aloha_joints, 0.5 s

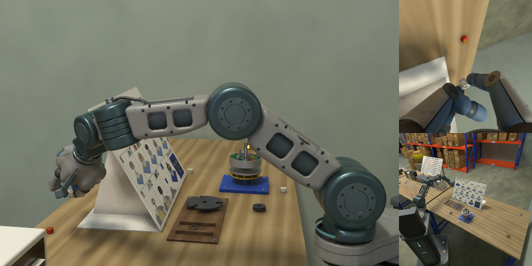R joints 5 33 47 60 44 33 18, 560 -535 108, -4 -71 -71, -5 -70 71, 53, tips 0 29 121, 16 0 160, 0 100 154, -16 0 160. Torso joints 535. Base. Camera 952 494 473, -59 -78 -21, -80 60 1
[0.083, 0.581, 0.824, 1.054, 0.777, 0.584, 0.307, 0.33, 0.000, 0.029, 0.121, 0.016, 0.000, 0.160, 0.000, 0.100, 0.154, -0.016, 0.000, 0.160, 0.535, 0.000, 0.000, 0.000]

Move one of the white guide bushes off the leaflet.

[-0.273, 0.805, 0.546, 1.515, 0.870, 0.524, 0.522, 0.33, 0.000, 0.029, 0.121, 0.011, 0.000, 0.158, 0.000, 0.101, 0.154, -0.011, 0.000, 0.158, 0.535, 0.000, 0.000, 0.000]
